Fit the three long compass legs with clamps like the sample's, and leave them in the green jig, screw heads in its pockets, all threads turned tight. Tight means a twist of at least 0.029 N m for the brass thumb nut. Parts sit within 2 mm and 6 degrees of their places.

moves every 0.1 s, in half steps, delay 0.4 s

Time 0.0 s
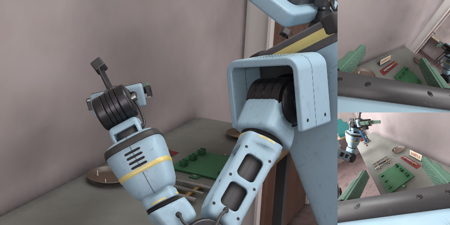C516 R570582653418523447447506585110e646638664 L475579565499511599597476504110e518629479

hold
B498498506
B494494519
B489488537
B484483552
B482480560
B482480560
B484482553
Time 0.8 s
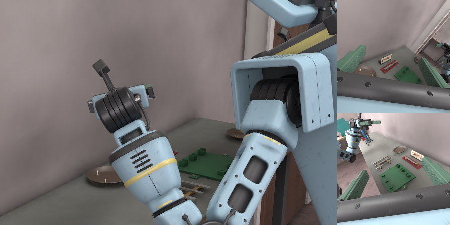C516 R568583651420523444444506583110e644638664 L477580559495511599597475508110e521629477

B488487540
B494493522
hold
hold
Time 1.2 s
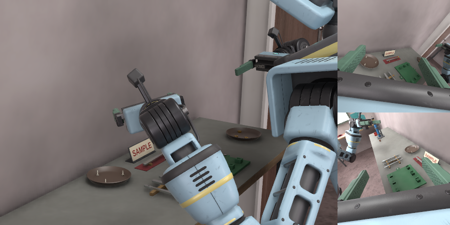C516 R564582642431523431430506572110e637638668 L490579536478511597594476524110e547629463

hold
hold
hold
hold
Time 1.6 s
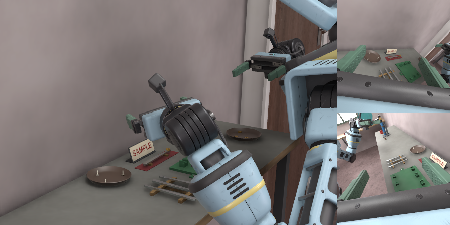C516 R562582639435523427426506568110e633638670 L495579529472511595592476530110e560629458

hold
R500506507501502492500 L494508512495498496497
R504514515503506480492 L489518526487498492491
R505526526505512466500 L482530546476496485500
R504534535505518456493 L474540562468492481494
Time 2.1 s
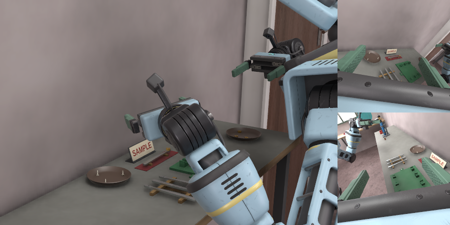C516 R562582640435523427427506568110e633638670 L495579529472511595592476530110e559629458

R506538541507522452500 L469546569464488479500
R507538540508524454495 L470546566465488481493
R507530532508522464500 L477536553474490485500
R504522525505518474500e524464535 L483526538479490489500e453418491
